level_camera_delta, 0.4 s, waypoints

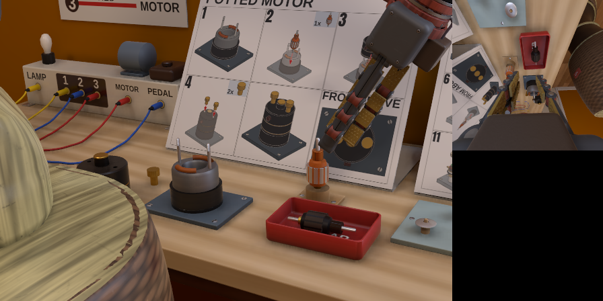R 131 269 758, -44 86 27, -52 0 -85, 40. Camera 411, -2 36 93, 100 5 0

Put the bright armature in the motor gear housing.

R484491579469501451500
